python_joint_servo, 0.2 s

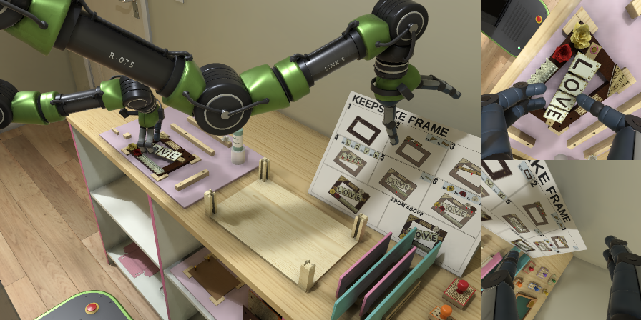R joints 30 48 68 0 -112 0, 721 -590 328, 61 -35 -71, 61 -36 71, 126, tips 0 -75 146, 12 74 147, -12 74 147. L joints -34 -1 99 -38 -86 -109, 448 52 53, 0 1 -100, 79 61 0, 40, tips 0 30 130, 12 -28 131, -12 -28 131. Torso joints 716. Base. Camera -78 -876 769, 56 58 -60, 73 -69 1
right.servo_j([0.522, 0.846, 1.188, 0.000, -1.946, 0.004])
right.gripper.move(0.126)
right.move_thumb(0.000, -0.075, 0.146)
right.move_index(0.012, 0.074, 0.147)
right.move_middle(-0.012, 0.074, 0.147)
left.servo_j([-0.601, -0.014, 1.735, -0.667, -1.495, -1.908])
left.gripper.move(0.040)
left.move_thumb(0.000, 0.030, 0.130)
left.move_index(0.012, -0.028, 0.131)
left.move_middle(-0.012, -0.028, 0.131)
torso.move(0.716)
base.move(0.000, 0.000, 0.000)

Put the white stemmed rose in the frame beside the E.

right.servo_j([0.522, 0.845, 1.192, 0.000, -1.948, 0.004])
left.servo_j([-0.569, 0.164, 1.524, -0.652, -1.418, -1.943])
